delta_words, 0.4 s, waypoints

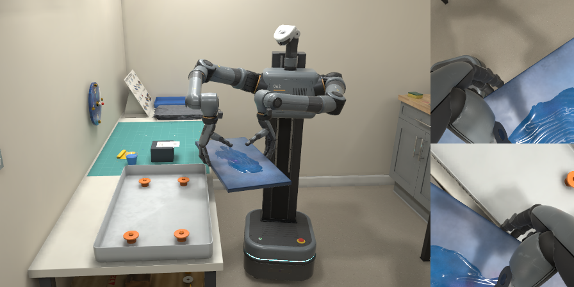R 16 600 1524, 59 80 9, -77 60 -22, 96, tips 16 -12 122, 29 106 124, 6 107 124, -18 107 121. L 185 603 1572, -56 80 -23, -77 -60 -23, 96, tips 17 13 122, 29 -106 123, 6 -107 124, -18 -107 121. Base. Camera 764, 0 34 94, 100 0 0

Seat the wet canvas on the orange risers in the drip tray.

R right 19 down 1 away 2 tipaway 1 tipright 3 close 9t500500500i498485504m500473502r501490502 L left 15 up 2 near 2 tipnear 1 tipleft 3 close 7t500499500i499516503m500527502r501511503 B550499477
